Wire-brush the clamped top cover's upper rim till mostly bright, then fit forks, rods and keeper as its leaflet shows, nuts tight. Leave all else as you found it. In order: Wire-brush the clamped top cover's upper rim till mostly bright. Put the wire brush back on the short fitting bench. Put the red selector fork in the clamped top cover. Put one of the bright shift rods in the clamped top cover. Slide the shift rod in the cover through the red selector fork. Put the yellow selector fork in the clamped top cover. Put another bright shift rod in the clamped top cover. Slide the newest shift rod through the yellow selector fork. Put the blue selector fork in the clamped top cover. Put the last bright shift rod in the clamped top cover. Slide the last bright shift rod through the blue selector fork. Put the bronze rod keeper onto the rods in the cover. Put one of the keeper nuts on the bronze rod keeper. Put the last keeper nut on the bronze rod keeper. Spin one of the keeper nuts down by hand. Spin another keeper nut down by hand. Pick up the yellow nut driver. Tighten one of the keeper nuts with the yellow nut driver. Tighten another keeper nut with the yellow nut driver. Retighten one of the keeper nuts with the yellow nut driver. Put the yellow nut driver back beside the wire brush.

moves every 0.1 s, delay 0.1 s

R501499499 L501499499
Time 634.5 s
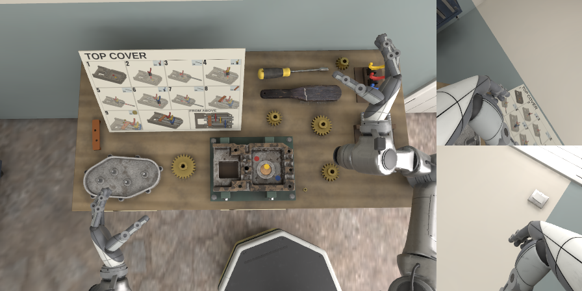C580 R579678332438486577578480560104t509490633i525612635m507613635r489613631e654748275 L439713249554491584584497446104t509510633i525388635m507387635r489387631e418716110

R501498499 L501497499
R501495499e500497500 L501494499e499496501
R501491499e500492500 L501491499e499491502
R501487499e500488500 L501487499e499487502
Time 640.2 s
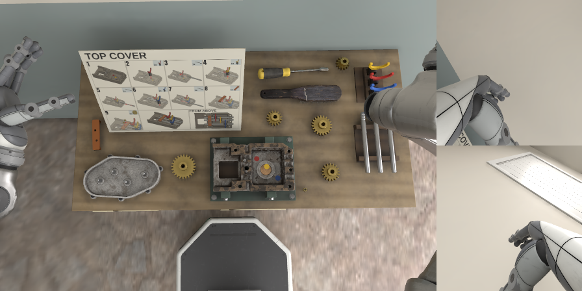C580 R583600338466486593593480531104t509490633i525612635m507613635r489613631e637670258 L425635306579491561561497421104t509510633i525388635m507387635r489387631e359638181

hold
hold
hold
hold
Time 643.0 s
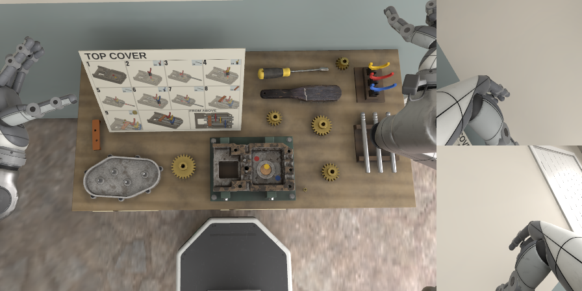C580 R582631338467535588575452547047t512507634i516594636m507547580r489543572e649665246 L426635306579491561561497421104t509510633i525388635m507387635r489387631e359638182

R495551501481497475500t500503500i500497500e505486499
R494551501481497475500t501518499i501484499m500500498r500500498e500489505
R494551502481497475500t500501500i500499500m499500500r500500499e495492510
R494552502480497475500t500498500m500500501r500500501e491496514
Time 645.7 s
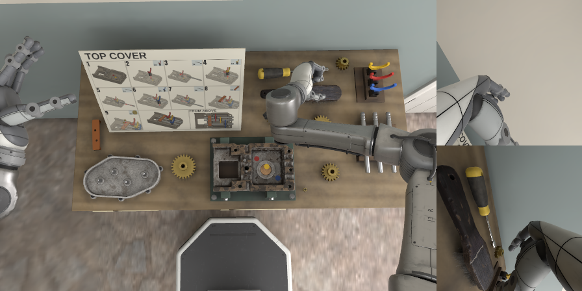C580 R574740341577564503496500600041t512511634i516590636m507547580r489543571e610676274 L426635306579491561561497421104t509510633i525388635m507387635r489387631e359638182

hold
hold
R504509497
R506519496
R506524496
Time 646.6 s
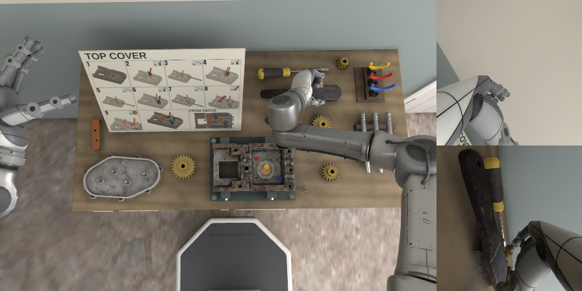C580 R576749339577564503496501600041t512511634i516590636m507547580r489543571e609682271 L426635306579491561561497421104t509510633i525388635m507387635r489387631e359638182

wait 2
R501499499
Ri500499500
Rt501503500i500496500
hold
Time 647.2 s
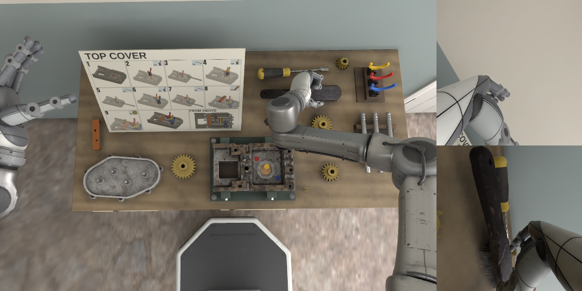C580 R576753339577564503496500600041t512511634i516590636m507547580r489543571e608683271 L426635306579491561561497421104t509510633i525388635m507387635r489387631e359638182

Ri500496500
Rt501503500i500495500
Ri500495500
Rt500498500i500494500
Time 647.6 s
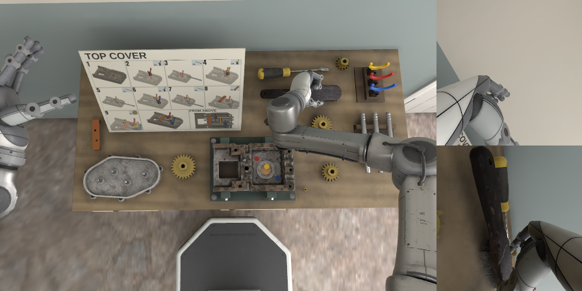C580 R576753339577564503496500600036t513514634i516585636m507547580r489543571e608683271 L426635306579491561561497421104t509510633i525388635m507387635r489387631e359638182

Ri500494500
Ri500494500
Rt501508499i501491498r500500499
Rt502526496i503477493m500500497r500500497
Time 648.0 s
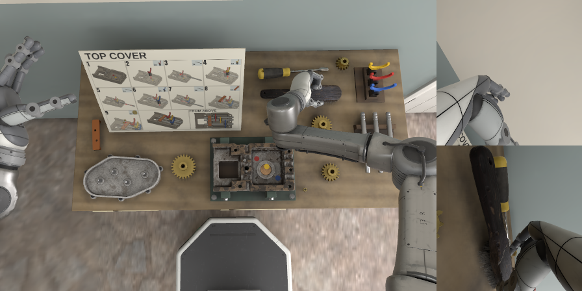C580 R576753340577564503496500600035t512512634i516579636m507547580r489543571e608683271 L426635306579491561561497421104t509510633i525388635m507387635r489387631e359638182

Rt504540490i505465486r500500497
Rt504543488i505462484m500500496r500500497
Rt504544487i505460483m500500497r500500497
Rt504543488m500500497r500500497
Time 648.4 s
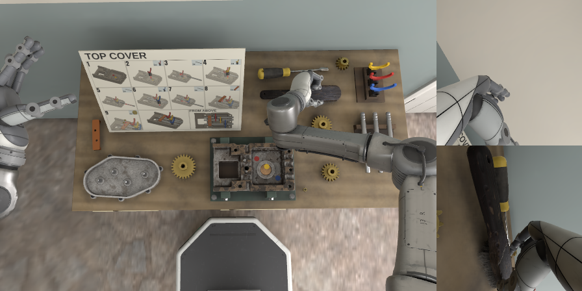C580 R576753339577564503496500600030t513515634i518576635m507547577r489543568e608683271 L426635306579491561561497421104t509510633i525388635m507387635r489387631e359638182

Rt504543488m500500497r500500497
Rt505543488m500500497r500501497
R501497499t505543487m500500497r500501497
R501485499t505543487m500500497r500501497e503490504
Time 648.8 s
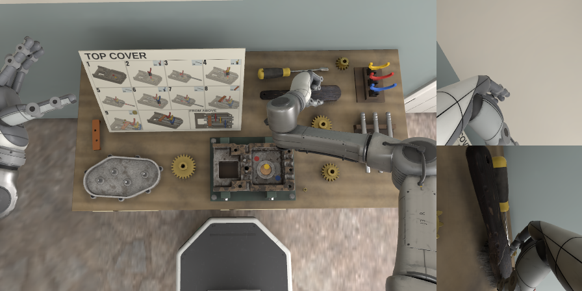C580 R576753339577564503496500600030t513515634i518576635m507547573r489543565e608683271 L426635306579491561561497421104t509510633i525388635m507387635r489387631e359638182

R501471498t505543487m500500497r500501498e509483505
R501463490500498500500t505543487m500501497r500501498e516480503
R499461478500494500500t505543487r500501499e523481498
R499467462500490500500t505543487r500502499e529485491
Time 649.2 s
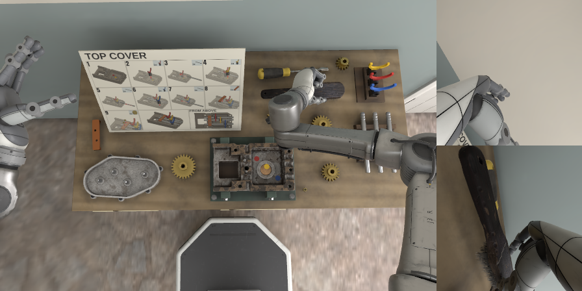C580 R576743338577564504494500600030t513516634i518576635m507547569r489545561e612678272 L426635306579491561561497421104t509510633i525388635m507387635r489387631e359638182

R499476449500487500500t505543487m500501499e532489486
R499482442500485500500t505543487e530492484
R498484441499485500500t505543487e527494484
R498486441499485499500t505543487e524495484
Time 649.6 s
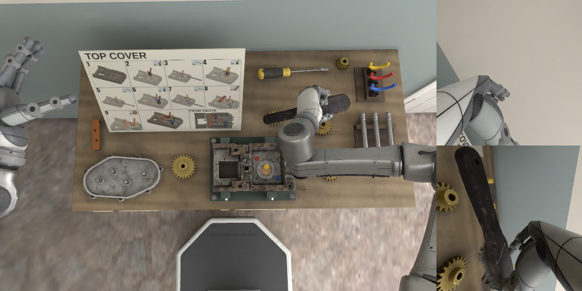C580 R575733320574564519476499597031t513516634i518576635m507549567r489547560e625672266 L426635306579491561561497421104t509510633i525388635m507387635r489387631e359638182

R497488442499483499500t505543487e521496484
R491489452500479500500t505543487e519493487
R485491465500475500500t505543487e516489491
R481493478499473500500t505543487e514484494
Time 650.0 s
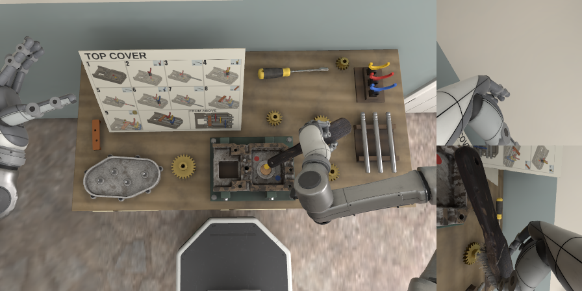C580 R572727298567564538451499587031t513516634i518576635m507549567r489547560e635670260 L426635306579491561561497421104t509510633i525388635m507387635r489387631e359638182

R479495487499472500500t505543487e514480495
R478496492499471500500t505543487e513478495
R478496495500471500500t506543487e513476495
R478496496500471501500t506543487e513474495
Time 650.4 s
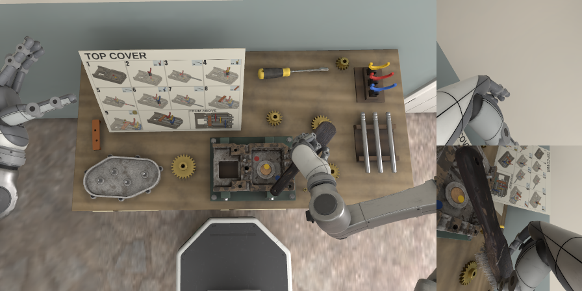C580 R562725293547564561421500561031t513516634i518576635m507549567r489547560e640663258 L426635306579491561561497421104t509510633i525388635m507387635r489387631e359638182

R478497497499471501500t506543487
R478497498499471500500t506543487
R478496500500471501500t506543487
R478497500499470501500t506543487e505477498
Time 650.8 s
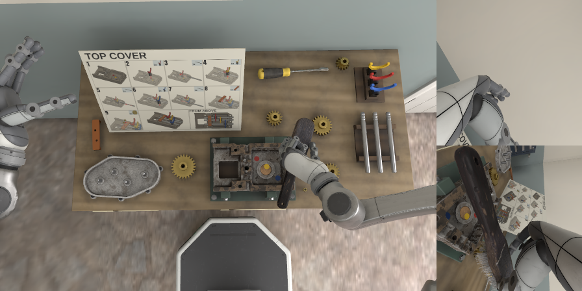C580 R551724292520564574403501525031t513516634i518576635m507549567r489547560e644654256 L426635306579491561561497421104t509510633i525388635m507387635r489387631e359638182

R479498500499470501500t506543487e504480499
R478497500499470500500t506543487
R478497501499471500500t506543487
R477498501499471500500t506543487
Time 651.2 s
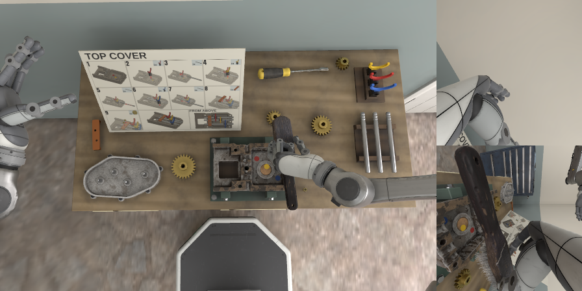C580 R540723293488564576401500484031t513516634i518576635m507549567r489547560e646646256 L426635306579491561561497421104t509510633i525388635m507387635r489387631e359638182

R478499501499470500500t506543487
R478499502499470500500t506543487
R479499503500471500500t506543487
R478498503500472501500t506543487
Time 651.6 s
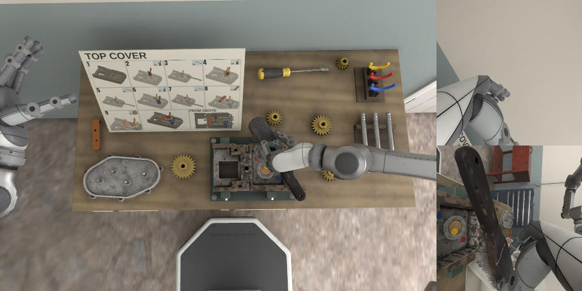C580 R529723293458564564417501445031t513516634i518576635m507549567r489547560e646655254 L426635306579491561561497421104t509510633i525388635m507387635r489387631e359638182

R477498503499472501500t507543487
R476499503499472500500t507543487
R475500504500471500500t507543487
R475500504500472500500t507543487
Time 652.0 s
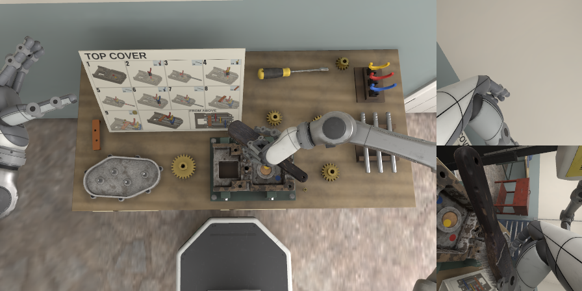C580 R519722293436564541446500416031t513516634i518576635m507549567r489547560e637666260 L426635306579491561561497421104t509510633i525388635m507387635r489387631e359638182

R475501503500472500500t507543487
R476507503501473499500t507543487
R477515503501475499500t507543487
R484521502500482499500t507543487
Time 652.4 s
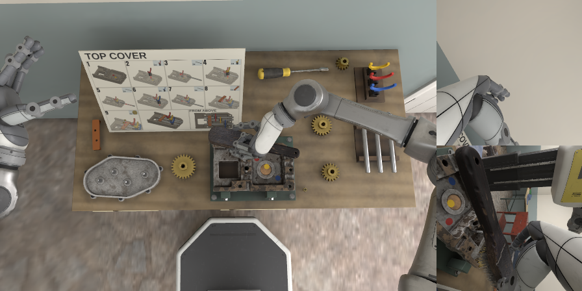C580 R509723294424564516479499402031t513516634i518576635m507549567r489547560e619669272 L426635306579491561561497421104t509510633i525388635m507387635r489387631e359638182

R491525501500490499500
R498525499
R500521499
R501512499
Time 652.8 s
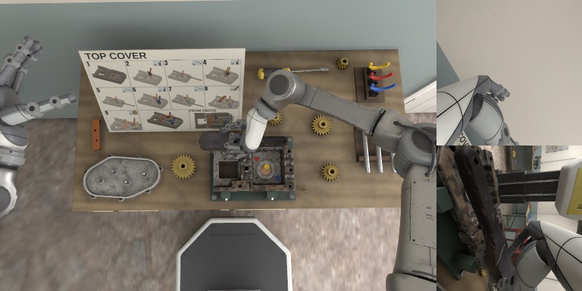C580 R503734294423564498502499400031t513516634i518576635m507549567r489547560e606675276 L426635306579491561561497421104t509510633i525388635m507387635r489387631e359638182

R501504499
hold
hold
R503499499
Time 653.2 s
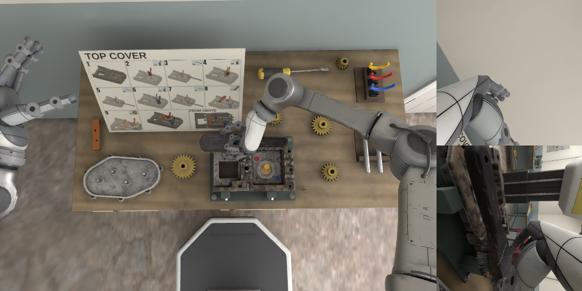C580 R503737294423564499501500400031t513516634i518576635m507549567r489547560e605676276 L426635306579491561561497421104t509510633i525388635m507387635r489387631e359638182

R511499499
R516499499
R505499499
R491500499
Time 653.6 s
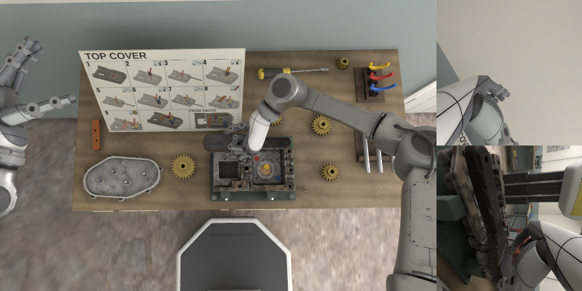C580 R506737294423564499501500400031t513516634i518576635m507549567r489547560e608676275 L426635306579491561561497421104t509510633i525388635m507387635r489387631e359638182

R497500499
R510500499
R505500499
R493500499
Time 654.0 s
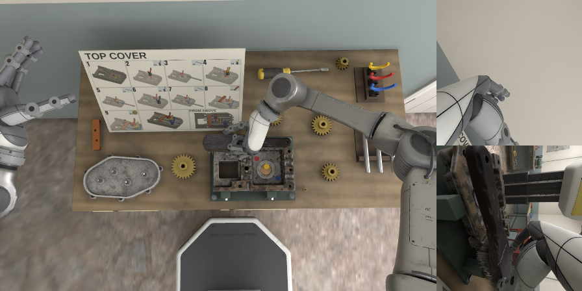C580 R506737294423564499501500400031t513516634i518576635m507549567r489547560e608676275 L425635306579491561561497421104t509510633i525388635m507387635r489387631e359638182

R497501499i505461484
R509500499
R504500499
R493500499
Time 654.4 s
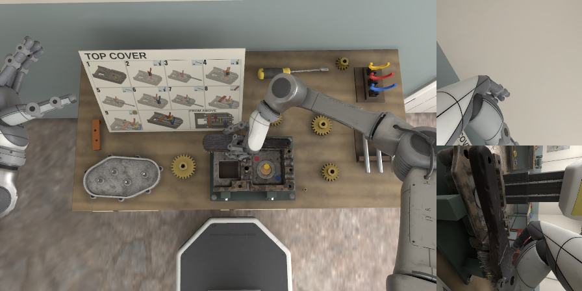C580 R506737294423564499501500400031t513515634i515576635m507549567r489547560e608676275 L425635306579491561561497421104t509510633i525388635m507387635r489387631e359638182

R498500499
R510500499
R504500499
R492500499
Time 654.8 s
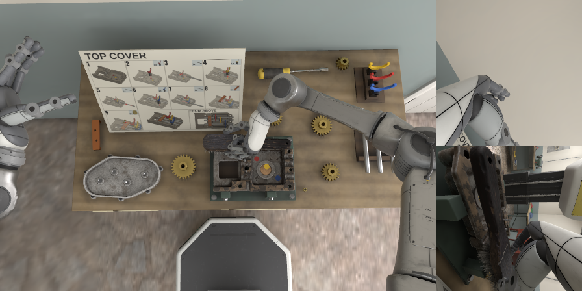C580 R506737294423564499501500400031t513515634i515576635m507549567r489547560e608676275 L425635306579491561561497421104t509510633i525388635m507387635r489387631e359638182

R498500499
R510500499
R504500499
R493500498
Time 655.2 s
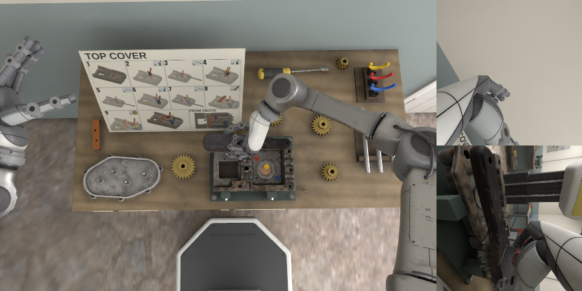C580 R506737294423564499501500400031t513515634i515576635m507549567r489547560e608676275 L425635306579491561561497421104t509510633i525388635m507387635r489387631e359638182

R498500499t507544487
R511500499t507544487
R514500499t507543487
Rt507543487
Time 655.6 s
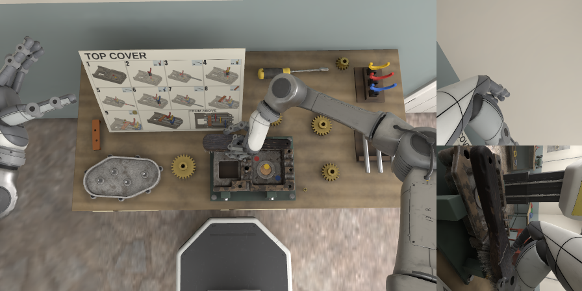C580 R506737294423564499501500400031t513515634i515576635m507549567r489547560e608676275 L425635306579491561561497421104t509510633i525388635m507387635r489387631e359638182

Rt506543487
Rt506544487
R503500499t506544487
R510497498501499499500t506543487
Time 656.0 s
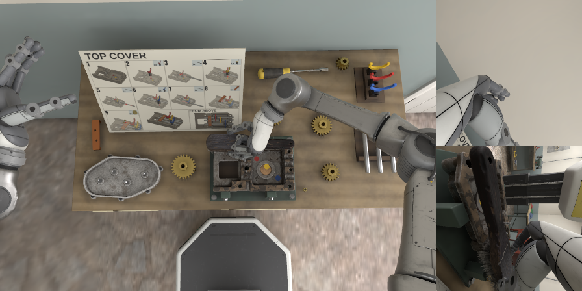C580 R508737294423564499501500400031t513515634i515576635m507549567r489547560e609676274 L426635306579491561561497421104t509510633i525388635m507387635r489387631e359638182

R518495497501498498500t506543487
R520497498t506543487
R518504497500498499500t506543487
R513505498t505543487
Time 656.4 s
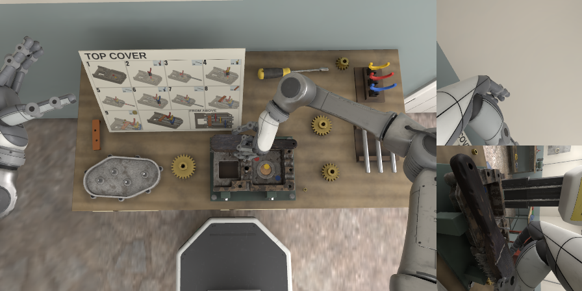C580 R512736294425566498503501400031t513516634i515576635m507549567r489547560e612674274 L425635306579491561561497421104t509510633i525388635m507387635r489387631e359638182

Rt505543487
Rt505543487
R500500499t505543487
R502500499t505543487
